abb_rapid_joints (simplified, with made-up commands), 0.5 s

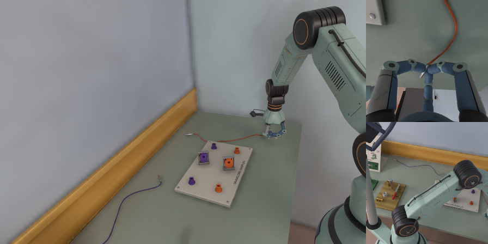R joints 32 43 94 7 35 51, 443 -294 836, 2 -2 -100, 4 -100 2, 4, tips 0 -11 130, 6 7 130, -5 7 130. Torso joints 283. Base. Camera -76 570 1460, 72 -51 -47, -62 -78 -10
MoveAbsJ [32.1,43.1,94.4,6.7,34.8,50.7], v10, fine, tool0;
g_MoveTo 3.7;
Set_thumb [0.0,-11.3,130.0];
Set_index [6.2,6.8,130.2];
Set_middle [-5.4,7.2,129.8];
Set_torso [282.9];
Set_base [0.0,0.0,0.0];

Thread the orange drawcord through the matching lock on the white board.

MoveAbsJ [24.4,29.4,115.8,11.7,22.0,13.9], v300, fine, tool0;
g_MoveTo 0.2;
Set_thumb [0.0,-0.4,123.6];
Set_index [-5.9,-3.5,118.9];
Set_middle [5.7,-3.1,118.6];
Set_base [-0.2,0.2,0.0];
